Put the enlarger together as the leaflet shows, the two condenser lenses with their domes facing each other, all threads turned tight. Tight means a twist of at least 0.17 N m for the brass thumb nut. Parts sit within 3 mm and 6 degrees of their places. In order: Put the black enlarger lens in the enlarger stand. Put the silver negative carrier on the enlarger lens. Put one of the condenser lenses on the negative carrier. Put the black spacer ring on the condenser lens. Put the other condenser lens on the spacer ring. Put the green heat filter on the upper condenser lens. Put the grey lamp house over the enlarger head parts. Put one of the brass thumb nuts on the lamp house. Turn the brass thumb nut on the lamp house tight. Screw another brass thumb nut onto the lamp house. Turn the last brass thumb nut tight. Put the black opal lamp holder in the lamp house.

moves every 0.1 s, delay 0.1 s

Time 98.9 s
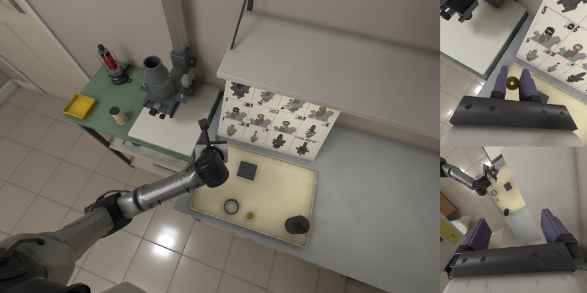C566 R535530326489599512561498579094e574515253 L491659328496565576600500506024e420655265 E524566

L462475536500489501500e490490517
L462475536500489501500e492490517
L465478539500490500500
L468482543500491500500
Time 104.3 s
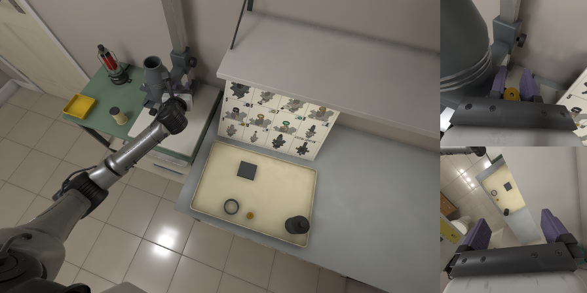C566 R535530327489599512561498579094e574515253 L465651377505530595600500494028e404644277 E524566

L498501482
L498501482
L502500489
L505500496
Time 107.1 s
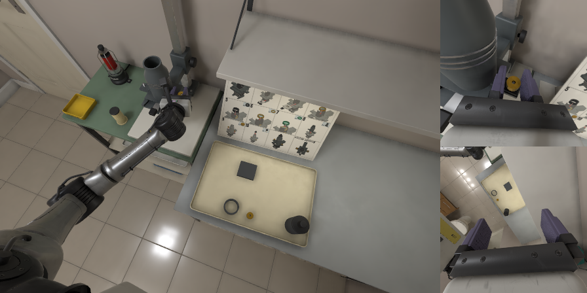C566 R535530327489599512561498579094e574515253 L465651371505530595600500495028e401646273 E524566

L506500507
L503500515
L503500519
L503499518
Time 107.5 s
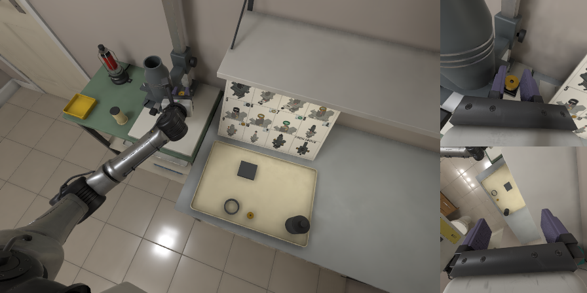C566 R535530327489599512561498579094e574515253 L466651372505531595600500495028e403645274 E524566

L498499512
L496499504e499500499
L495500494
L497501485
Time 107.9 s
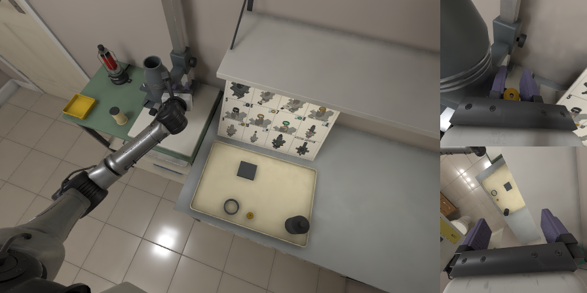C566 R535530327489599512561498579094e574515253 L465651377505530595600500495028e404644277 E524566

L498501481
L499500482
L502500488
L506500497
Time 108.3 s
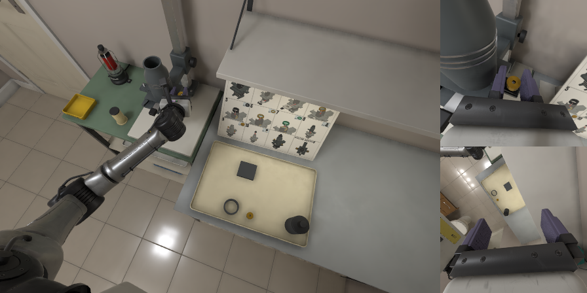C566 R535530326489599512561498579094e574515253 L464651370505530595600500495028e401646273 E524566

L506500508
L503500515
L503500519
L503500518
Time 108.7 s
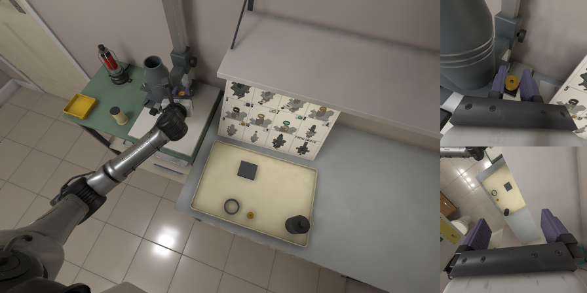C566 R535531327489599512561498579094e574515253 L466651372505531595600500495028e403646274 E524566

L499500511
L496499504
L495499494
L496500486
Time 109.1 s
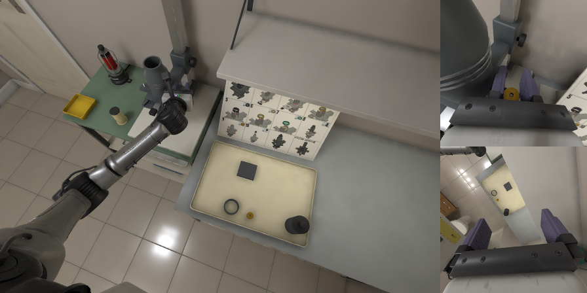C566 R535530326489599512561498579094e574515253 L465651377505531595600500495028e404644277 E524566

L498501482
L498501482
L498500488
hold
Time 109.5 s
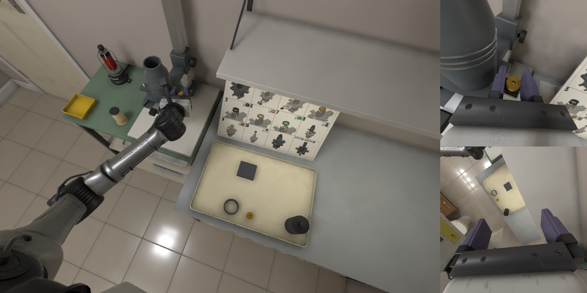C566 R535530327489599512561498579094e574515253 L464651371505530595600500495028e401645273 E524566

hold
hold
L503500500
L506500501
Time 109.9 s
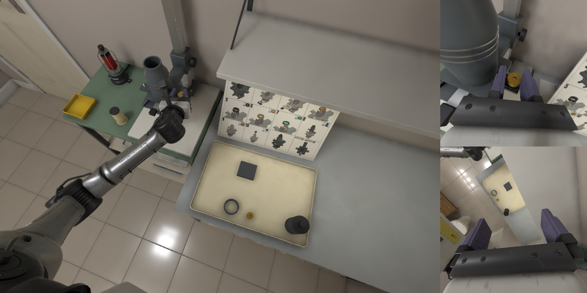C566 R535530326489599512561498579094e574515253 L464651369505531595600500494028e400646272 E524566

L507500507
L503500514
L503500519
L503500519
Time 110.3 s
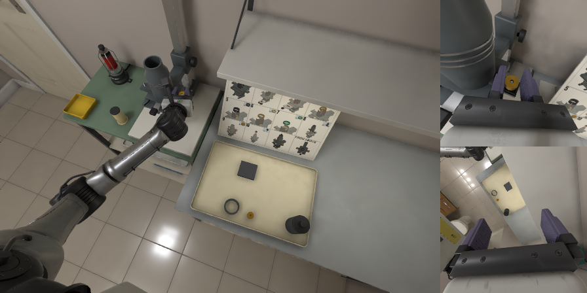C566 R535530327489599512561498579094e574515253 L466651372505531595600500495028e403645274 E524566

L499500511e504499505
L496499503e498500499
L495500493e494501494
L496500486e493502490
